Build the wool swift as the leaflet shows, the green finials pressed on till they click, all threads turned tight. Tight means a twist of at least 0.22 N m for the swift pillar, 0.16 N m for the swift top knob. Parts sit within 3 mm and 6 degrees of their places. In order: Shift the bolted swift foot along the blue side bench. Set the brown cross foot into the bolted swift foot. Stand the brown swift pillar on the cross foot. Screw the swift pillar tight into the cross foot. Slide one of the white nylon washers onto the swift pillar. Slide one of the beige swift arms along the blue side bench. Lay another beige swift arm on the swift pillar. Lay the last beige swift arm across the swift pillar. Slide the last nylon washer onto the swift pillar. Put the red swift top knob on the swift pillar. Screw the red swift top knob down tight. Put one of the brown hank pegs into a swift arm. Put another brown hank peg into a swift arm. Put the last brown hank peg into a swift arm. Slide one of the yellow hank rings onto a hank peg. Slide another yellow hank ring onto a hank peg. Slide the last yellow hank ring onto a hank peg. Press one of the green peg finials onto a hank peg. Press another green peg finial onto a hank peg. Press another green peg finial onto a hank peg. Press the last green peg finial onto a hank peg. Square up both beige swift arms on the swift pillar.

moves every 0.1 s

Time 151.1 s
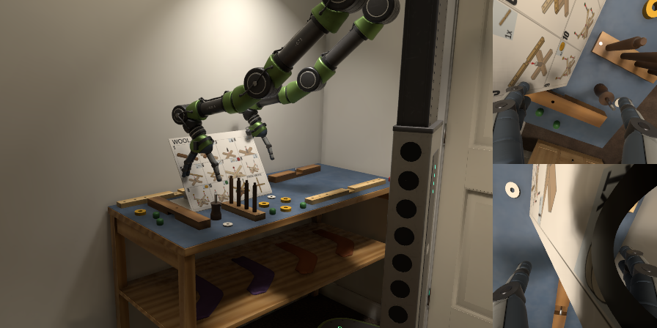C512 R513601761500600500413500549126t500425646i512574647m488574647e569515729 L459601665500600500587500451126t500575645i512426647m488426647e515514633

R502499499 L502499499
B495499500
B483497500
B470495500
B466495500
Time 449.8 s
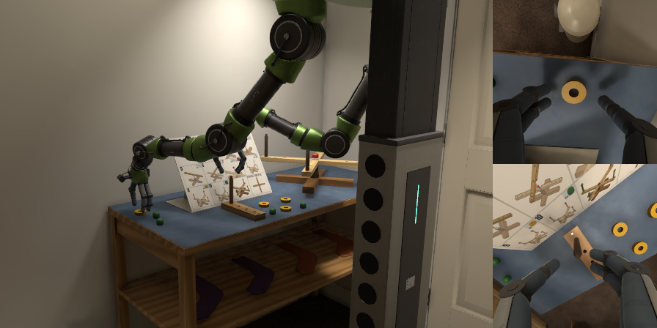C512 R485597673500600500598500518044t500469646i512530646m488530646e581567652 L401628659500600500436500576070t500544645i512457647m488457647e485556600

hold
hold
R502510500t500505500i500495500m500495500
R502521500
R502530500t500505500
R502531500t500505500i500495500m500495500
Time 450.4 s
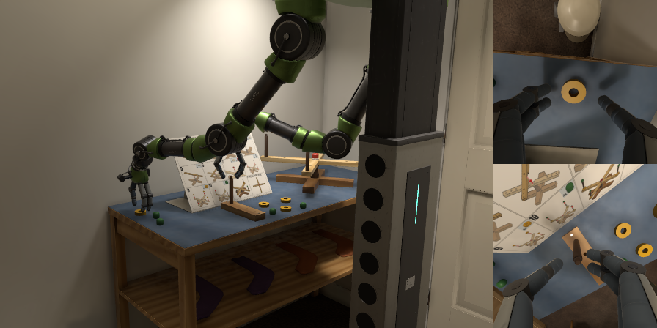C512 R485603674500600500598500518034t500474646i512525646m488526646e582568652 L401628659500600500436500576070t500544645i512457647m488457647e485556600

R502527500t500503499i500499500m500499500
R501520500t500506498i500496499m500496499
R501512500t500502500i500499500m500499500
R501506500t500504499i500497499m500497499
Rt500498501i500500501m500499501
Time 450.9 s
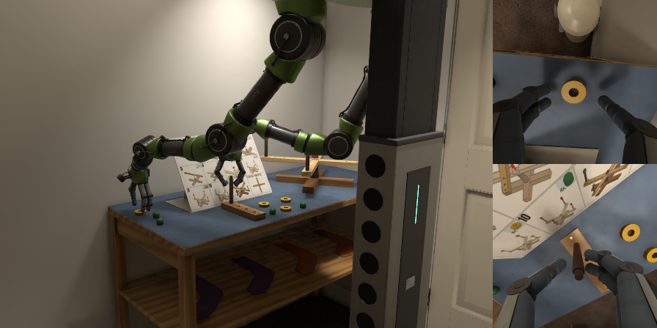C512 R485610674500600500598500518025t500480645i512522646m488522646e584569651 L401628659500600500436500576070t500544645i512457647m488457647e485556600

hold
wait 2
Rt500504501i500497500m500497500
Rt500503502i500497501m500497501
Rt500503502i500497501m500497501
Rt500505500i500496500m500496500
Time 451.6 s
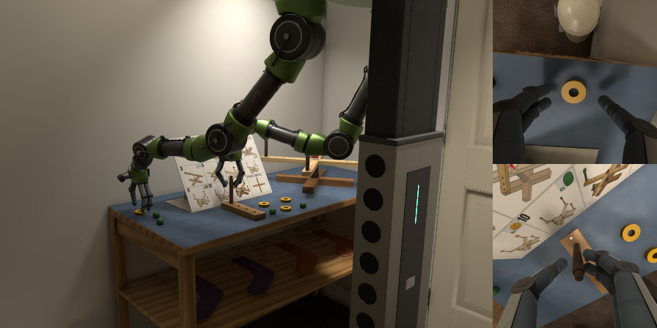C512 R485610674500600500598500518022t500480647i512520648m488519648e584569651 L401628659500600500436500576070t500544645i512457647m488457647e485556600

Rt500507499i500495499m500495499
Rt500507499i500495499m500495499
Rt500507499i500495500m500495500
Rt500505499i500495500m500496500
hold
Rt500505499i500495499m500496499
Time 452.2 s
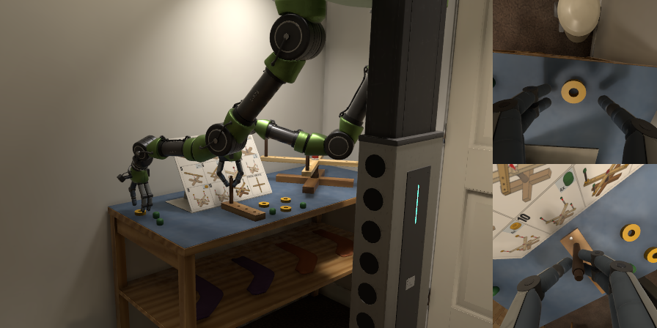C512 R485610674500600500598500518008t500489646i512513648m488513647e584569651 L401628659500600500436500576070t500544645i512457647m488457647e485556600

Rt500507498i500494498m500494498
Rt500508497i500493497m500493497
Rt500509496
Rt500509496m500493497
Rt500509496 L502499499t500496500i500504500m500504500
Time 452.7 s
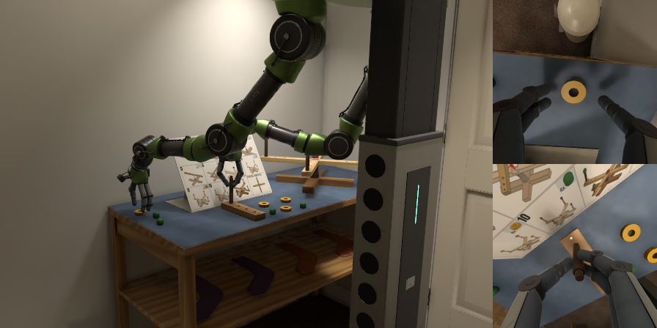C512 R485610674500600500598500518005t500490646i512513647m488512647e584569651 L401628659500600500436500576070t500544645i512457647m488457647e485556600

L502505499t500495500i500505500m500505500
L502510499t500495500i500505500m500505500
L501513499t500495500i500505500m500505500
L501511499501500500500t500495500i500505500m500505500
L501507499t500495500i500505500m500505500
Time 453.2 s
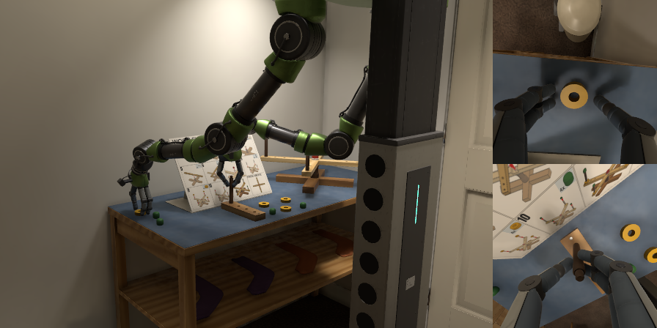C512 R485610674500600500598500518005t500490646i512513647m488513647e584569651 L401632659500600500436500576055t500536645i512464647m488464647e484555601

Lt500495500i500505500m500505500
Lt500495500i500505500m500505500
Lt500495500i500505500m500505500
Lt500495500i500505500m500505500
Lt500495500i500505500m500505500
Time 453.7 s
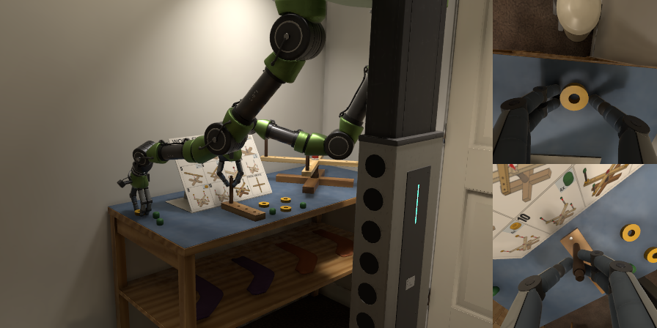C512 R485610674500600500598500518005t500490646i512513647m488513647e584569651 L401633659500600501436500576042t500530646i512470647m488471647e484555601

Lt500495500i500505500m500505500
Lt500495500i500505500m500505500
Lt500499500i500501500m500501500
Lt500495499i500504499m500503499
Lt500491497i500506498m500506498
Lt500489497i500508498m500508498
R502497500 L502496500t500490497
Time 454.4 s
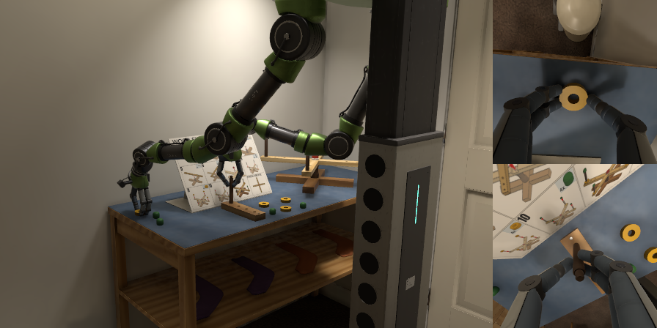C512 R485610674500600500598500518005t500490646i512513647m488513647e584569651 L401633659500600501436500576035t500526645i512474647m488474647e484555601

R502487500 L503484500t500490497i500509498m500509498
R502475501 L506470499500502500500
R506462506500503500500 L518458496501505500500
R512455514500505500500 L533452492501508500500
R523457528500508500500 L548454489501510499500
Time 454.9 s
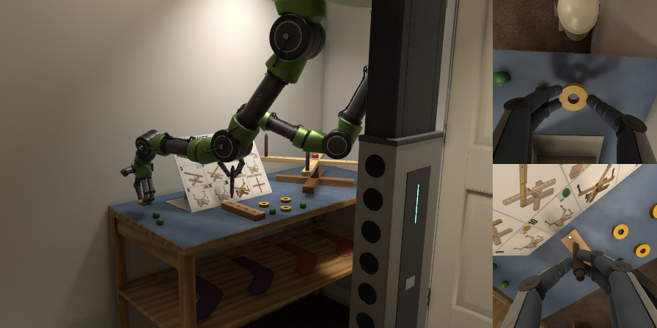C512 R486599676500600500599500515005t500490646i512513647m488513647e583568652 L407620658500600501440499580034t500525645i512474647m488474647e490560597

R532464541500510500500 L557458488501511499500
R540473551500511499500 L564464488501511499500
R543480555500511499500 L567468489501511499500
R544485557500511499500 L569472492501511499500
R544488557500510499500 L570476496501511498500
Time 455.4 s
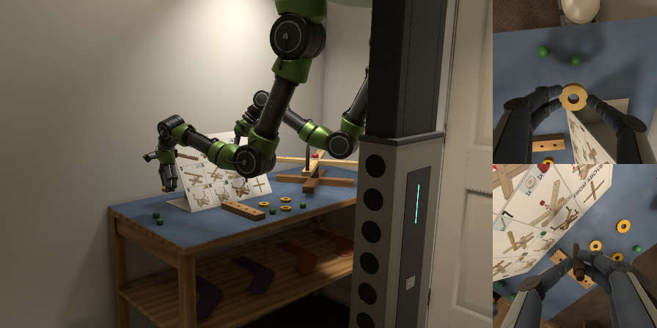C512 R501590695500600500600500500005t500490646i512513647m488513647e587569657 L431607653501600503452498588034t500525645i512474647m488474647e507570588

R545490558500510499500 L570481503501511498500
R545490558500510499500 L567485510500511498500
R545491557500510499500 L558489515499510498500
R543492554500509499500 L546493515498508498500
R537493547501508499500 L530496511
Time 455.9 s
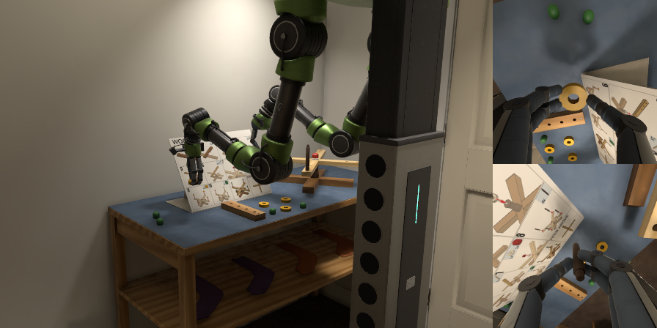C512 R519586717501600499599499487005t500490646i512513647m488513647e592569663 L454602657503600502463499593034t500525645i512474647m488474647e518574584

R530494538500507499500 L516498506499503499500
R520496524
hold
hold
hold
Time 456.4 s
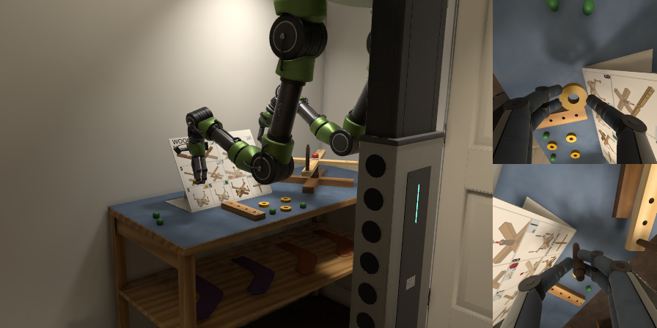C512 R525585725502600499598498483005t500490646i512513647m488513647e594569667 L456602658504600501465500594034t500525645i512474647m488474647e519574584

R501499500
R501499500501500500500
hold
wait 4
R500499498 L500500499
hold
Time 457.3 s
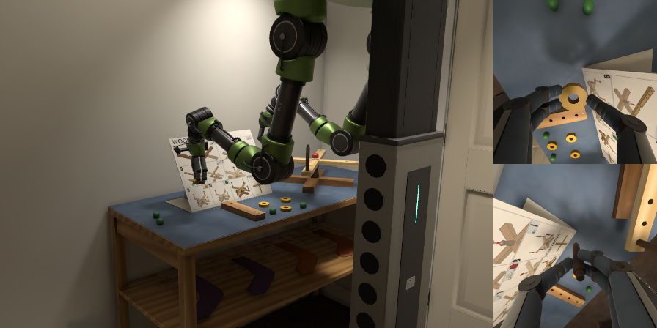C512 R525585725502600500598498483005t500490646i512513647m488513647e594569667 L456602658504600501465500594034t500525645i512474647m488474647e519574584

hold
hold
hold
B500496500
B500485500
B500470500
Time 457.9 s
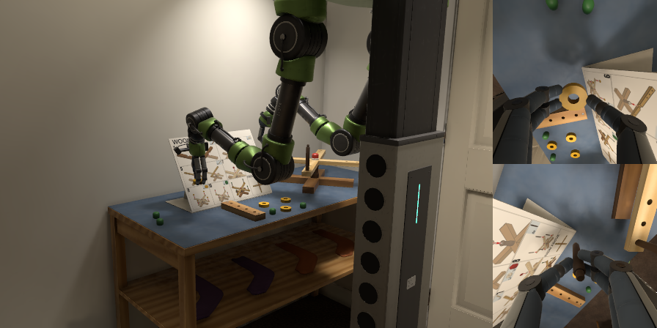C512 R526585726502600500598498483005t500490646i512513647m488513647e596569668 L457603659504600502465500594034t500525645i512474647m488474647e521574585

B499456500
L506497504500500501500 B499447500
B499443500
B499445501
B499454501
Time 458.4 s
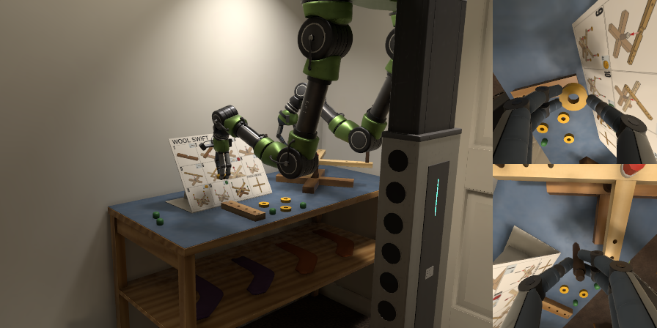C512 R548585744502600499598498483005t500490646i512513647m488513647e617569685 L479602677503600502465500594034t500525645i512474647m488474647e542574602

B500467500
R496499496 B500483500
hold
hold
hold
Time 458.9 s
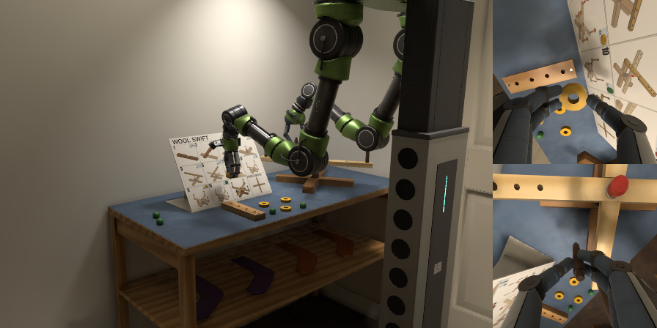C512 R554585749502600500599498483005t500490646i512513647m488513647e623569691 L485602682504600502465499594034t500525645i512474647m488474647e549574608

hold
hold
hold
hold
hold
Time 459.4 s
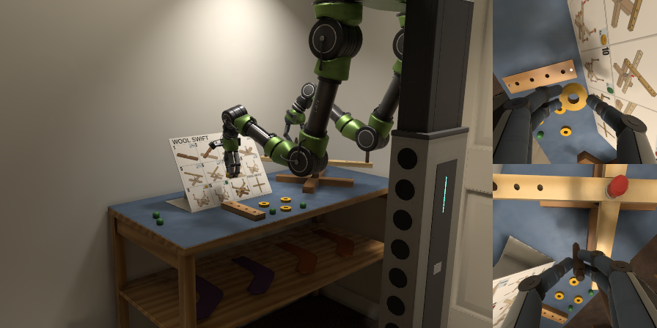C512 R554585750502600499598498483005t500490646i512513647m488513647e623569691 L486602682503600502465500594034t500525645i512474647m488474647e549574608

hold
R507491512500501501500 L514492504500505500500
R515484528500501502500 L530484511500511500500
R523476544499502502500 L546476518500516501500
R527473554499502502500 L555472521500520501500
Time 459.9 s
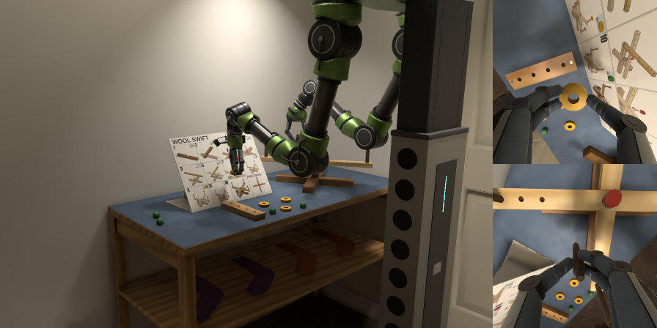C512 R556583754501600499598499482005t500490646i512513647m488513647e623568695 L490600684504600502471499596034t500525645i512474647m488474647e550574608

R529473560499503502500 L559470523500521501500
R530476562500503501500 L561469523500522500500
R532479563 L562468523500523500500
R533482564501503500500 L562468523500523500500
R534485564501503500500 L562468522500523500500
